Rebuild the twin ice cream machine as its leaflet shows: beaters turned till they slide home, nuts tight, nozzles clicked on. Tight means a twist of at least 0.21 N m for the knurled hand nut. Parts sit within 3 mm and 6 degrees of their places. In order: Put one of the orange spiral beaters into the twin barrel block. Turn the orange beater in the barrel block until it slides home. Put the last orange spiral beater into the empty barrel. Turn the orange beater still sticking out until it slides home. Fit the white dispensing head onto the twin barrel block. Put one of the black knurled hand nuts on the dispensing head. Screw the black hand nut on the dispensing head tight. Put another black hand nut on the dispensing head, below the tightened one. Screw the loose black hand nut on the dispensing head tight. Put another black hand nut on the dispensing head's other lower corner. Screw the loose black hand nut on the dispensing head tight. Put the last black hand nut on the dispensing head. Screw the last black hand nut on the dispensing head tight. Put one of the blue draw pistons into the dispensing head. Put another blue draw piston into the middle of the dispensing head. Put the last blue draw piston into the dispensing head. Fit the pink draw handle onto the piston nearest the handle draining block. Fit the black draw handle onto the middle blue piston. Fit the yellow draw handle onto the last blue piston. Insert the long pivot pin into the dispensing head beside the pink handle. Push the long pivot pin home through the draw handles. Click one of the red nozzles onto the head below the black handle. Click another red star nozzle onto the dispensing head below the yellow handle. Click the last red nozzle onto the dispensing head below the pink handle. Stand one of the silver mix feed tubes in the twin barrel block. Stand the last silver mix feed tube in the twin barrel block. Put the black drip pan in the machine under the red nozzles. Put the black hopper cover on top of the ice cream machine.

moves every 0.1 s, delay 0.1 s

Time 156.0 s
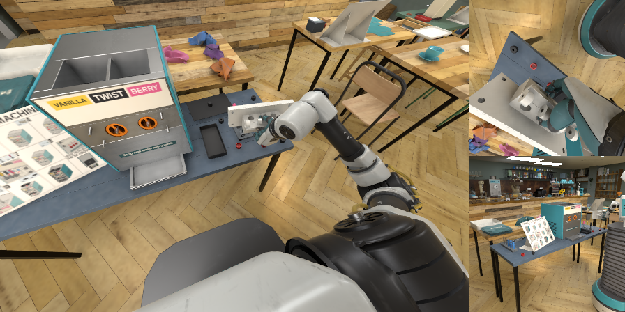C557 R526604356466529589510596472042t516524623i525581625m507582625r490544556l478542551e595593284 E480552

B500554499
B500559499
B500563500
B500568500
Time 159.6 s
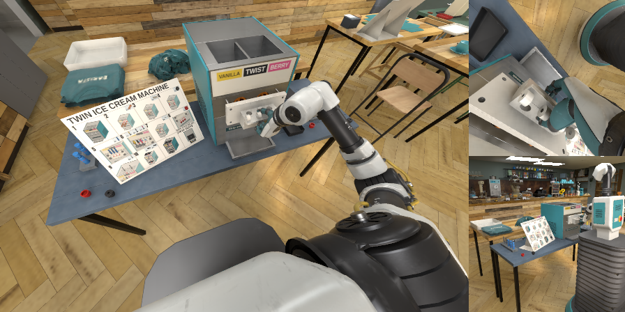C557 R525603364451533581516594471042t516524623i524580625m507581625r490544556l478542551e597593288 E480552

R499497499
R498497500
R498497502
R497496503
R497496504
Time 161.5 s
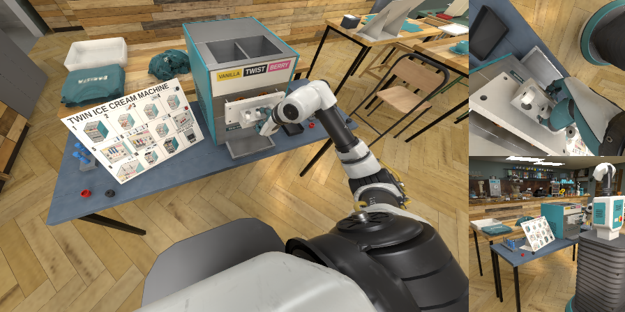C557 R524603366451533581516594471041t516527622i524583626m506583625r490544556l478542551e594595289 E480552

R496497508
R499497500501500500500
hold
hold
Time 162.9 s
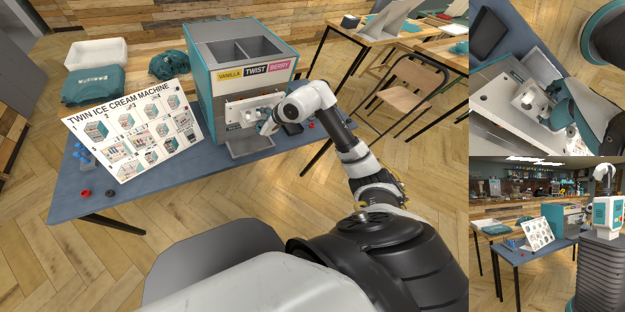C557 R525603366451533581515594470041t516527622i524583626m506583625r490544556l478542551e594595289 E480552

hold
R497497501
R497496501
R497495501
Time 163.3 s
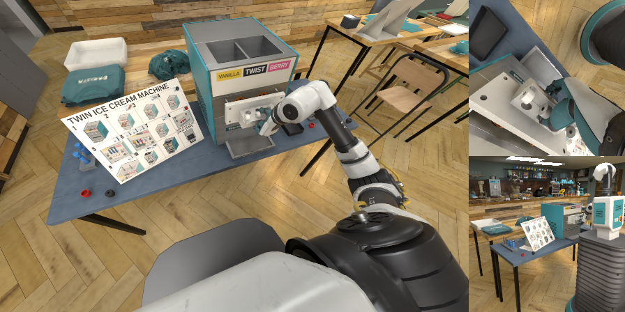C557 R524603365451533581515594470041t516527622i524583626m506584625r490544556l478542551e594595289 E480552

R498495502
R499495502
R500496502
R500497502
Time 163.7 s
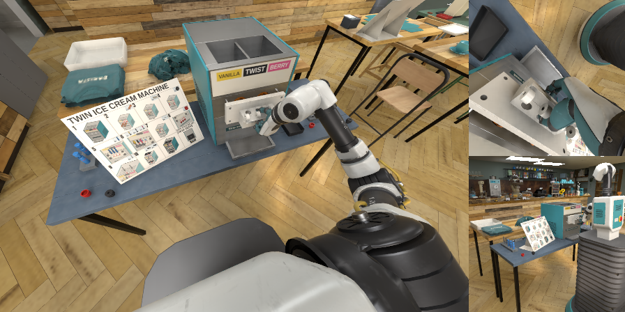C557 R525603365451533581515594470041t516527622i523583626m506584625r490544556l478542551e594595289 E480552

R499498502
R498498501
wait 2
R498498502501500500500
R497497503
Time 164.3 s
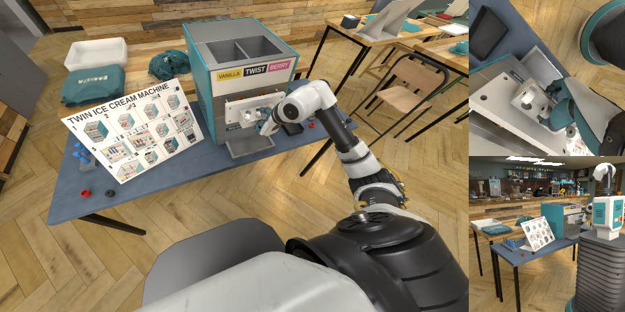C557 R525603365451533581515594470041t516527622i523583626m506583625r490544556l478542551e594595289 E480552

R497497504
R496498506
R495498508
R495498510
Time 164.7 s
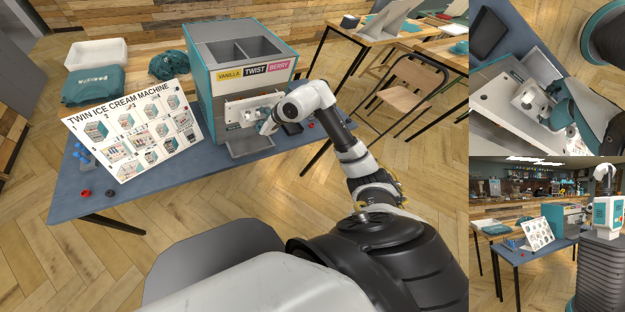C557 R524603366451534580516594470041t516528622i523583626m506584625r490544555l478542551e593596291 E480552

R499498500
hold
hold
hold
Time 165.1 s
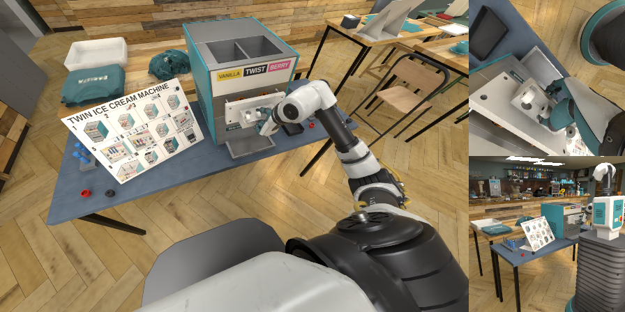C557 R525603365451533581516594470041t516527622i524583626m506583625r490544556l478542551e595595289 E480552

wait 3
R499497502
hold
R499498502
R498498501
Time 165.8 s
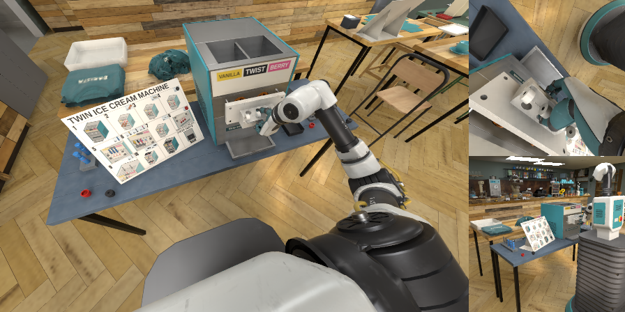C557 R525603366451533581516594470041t516527622i523583626m506583626r490544556l478542551e594595289 E480552

hold
R497498501
R496497501
R496496501
R497495501
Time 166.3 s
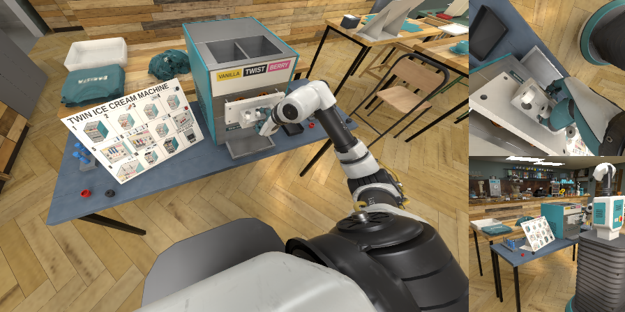C557 R524603365451534581516594470041t516528622i524583626m506584625r490544556l478542551e594595289 E480552

R498494501
R499494502
R500496502
R500497502
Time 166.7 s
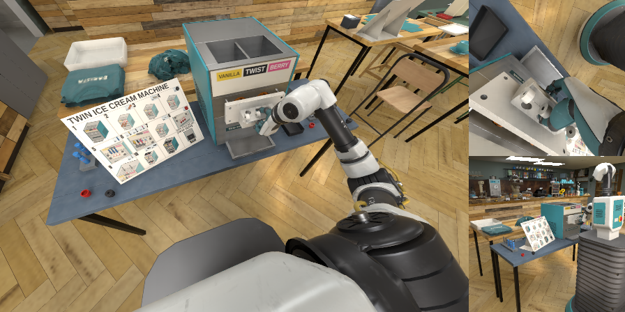C557 R524602365451534580516594470041t516528622i523583626m506584626r490544556l478542551e594595290 E480552

R500498502
R499498502
R498498502
hold
hold
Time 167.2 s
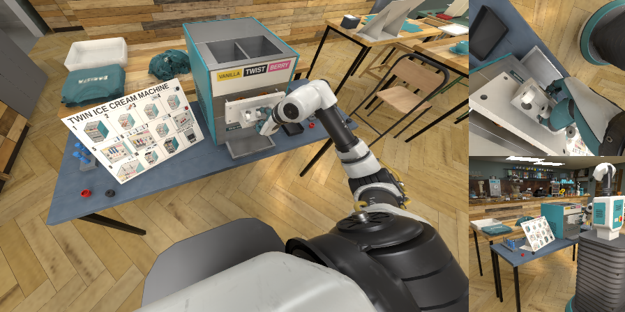C557 R525603366451533581515594470041t516527622i523583626m506583626r490544555l478542551e594595290 E480552

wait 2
R497498504
R496498506
R496498508
R495498510
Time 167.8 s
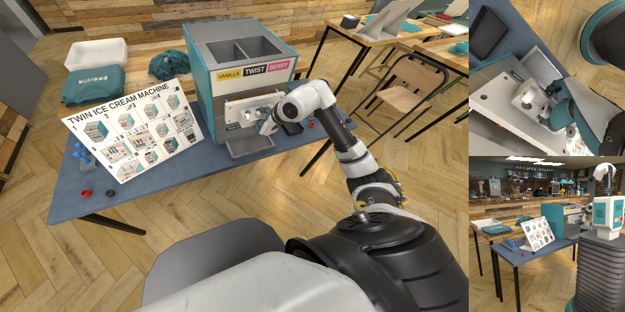C557 R524603366451534580516594470041t516528622i523583626m506584625r490544555l478542551e593596291 E480552

R494498512
R498498501501500500500
hold
hold
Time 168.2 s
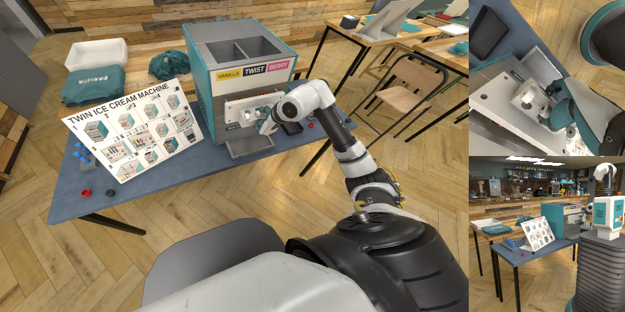C557 R524603366451534580516594470040t516528622i523583626m506583626r490544555l478542551e593595290 E480552

hold
R498497502
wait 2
R500497502502501501500
hold
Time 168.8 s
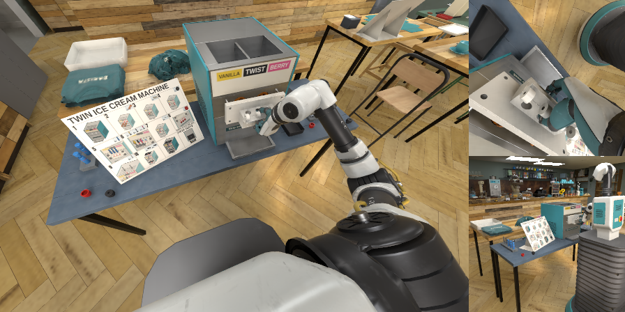C557 R524603365451534580516594470040t516528622i523583626m506583626r490544555l478542551e594595289 E480552

R500498502
R498499502
R497499501
R496498501
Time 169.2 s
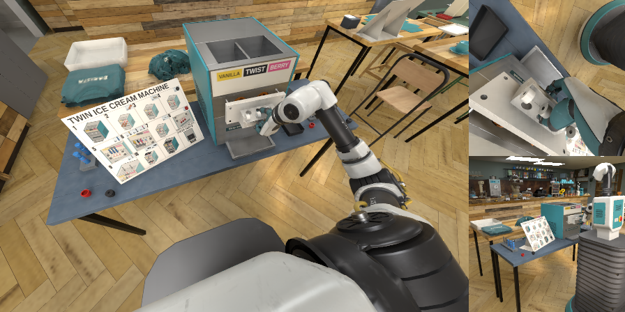C557 R525603366451533581515594471040t516528622i523583626m505583626r490544555l478542551e595595289 E480552

R496497501
R496495501
R497494501501500500500
R498494501
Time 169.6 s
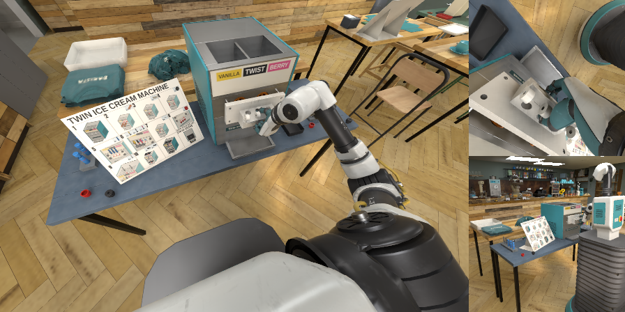C557 R524603365451533580515594470041t516528622i524583626m506584626r490544555l478542551e594595289 E480552

R499495502
R500496502
R501497502
R500498502
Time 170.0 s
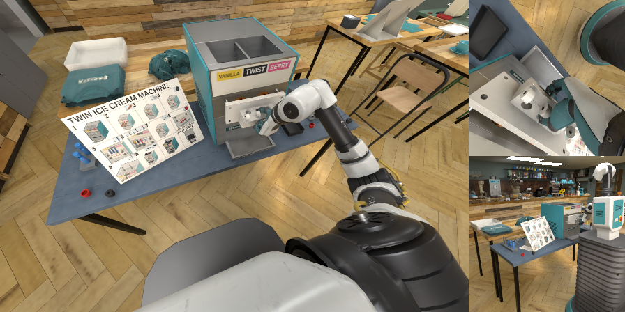C557 R525602365451534580516594470040t516528622i523583626m505584626r490544555l478542551e594595289 E480552

hold
R498498501
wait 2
R497498502
R497498503
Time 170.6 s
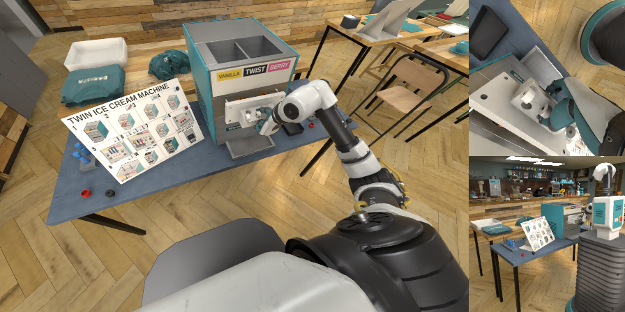C557 R525603366451533580515594471040t516528622i523583626m505583626r490544555l478542551e594595289 E480552

R497498504
R496498506
R495498508
R499498500501500500500
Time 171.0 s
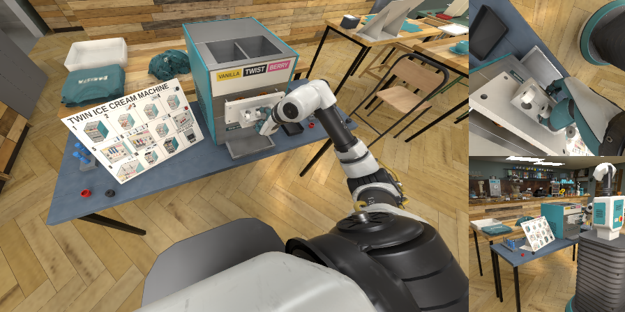C557 R524603366451534580516594470040t516528622i523583626m506584625r490544555l478542551e593596290 E480552

R499498500
hold
hold
hold
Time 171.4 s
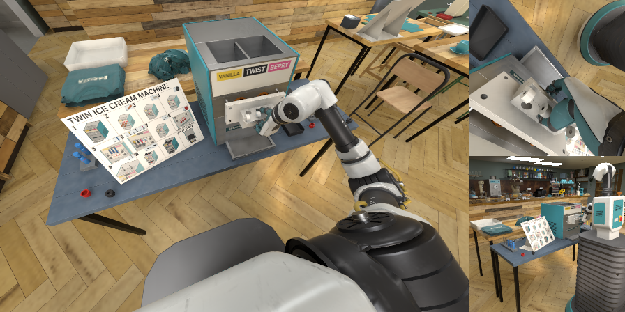C557 R525603365451534580516594470040t516528622i523583626m506583626r490544556l478542551e594595289 E480552

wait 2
R499497501
R500497502
hold
R499499502
R498499501
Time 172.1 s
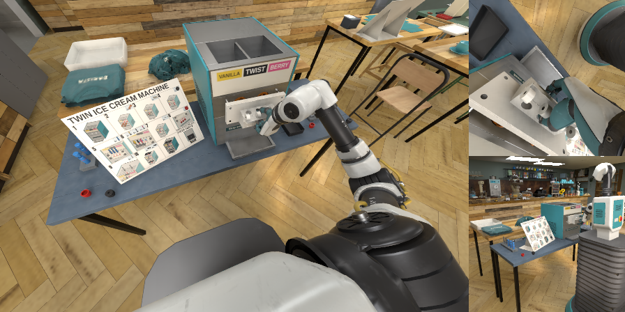C557 R525603366451534580516594470040t516528622i523583626m505583626r490544555l478542551e595595289 E480552

R497499500
R496497500501501500500
R495496500
R496494501
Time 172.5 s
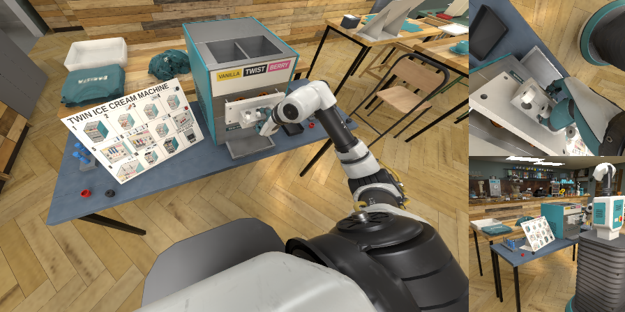C557 R524603365451534580516594470040t516528622i523583626m506583626r490544555l478542551e593596289 E480552

R498494501
R500494502
R501495502
R501496502
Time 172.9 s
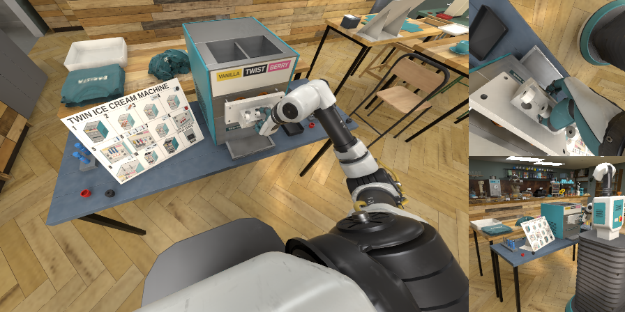C557 R524602365451534580516594470040t516528622i524583626m506584626r490544555l478542551e594595290 E480552

R501498503
R500499502
R498499501
R497498501
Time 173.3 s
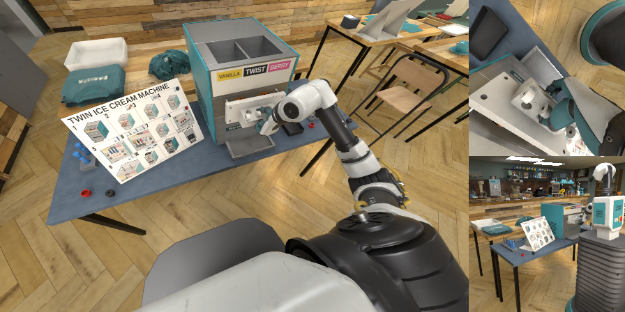C557 R525603366451534580516594470040t516528622i523583626m505583626r490544555l478542551e594595290 E480552

hold
hold
hold
R497497502
R497497504
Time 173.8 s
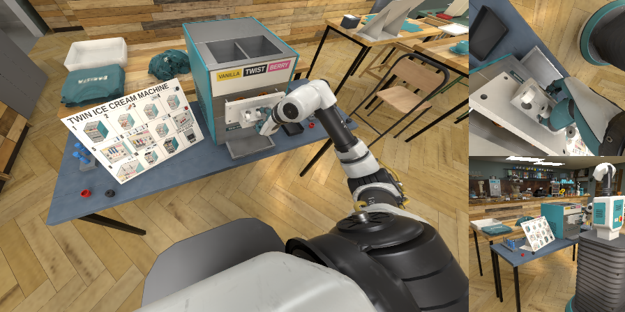C557 R524603366451534580516594470040t516528622i523583626m506583626r490544555l478542551e594595290 E480552

R496497506
R496497508
R495497510
R498498501500500500500
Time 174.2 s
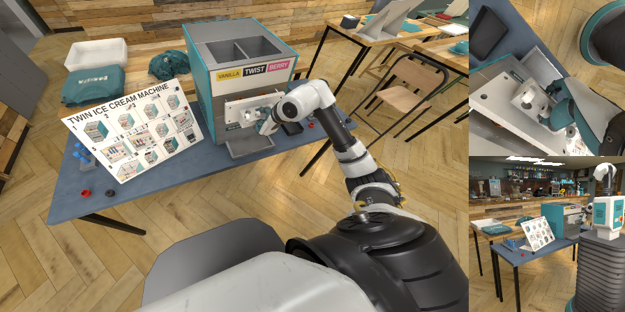C557 R524603366451534580516594470040t516528622i523583626m506584626r490544555l478542551e592596291 E480552

R498498501501500500500
R498498501
hold
hold
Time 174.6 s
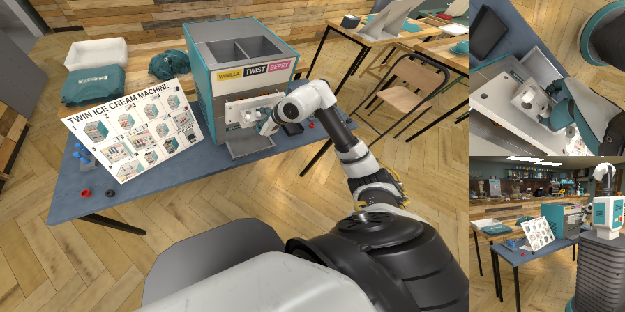C557 R524603365451534580516594470040t517528622i523583626m506583626r490544555l478542551e594595290 E480552

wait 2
R499496502502501501500
R501496502
R501497502
R499499502
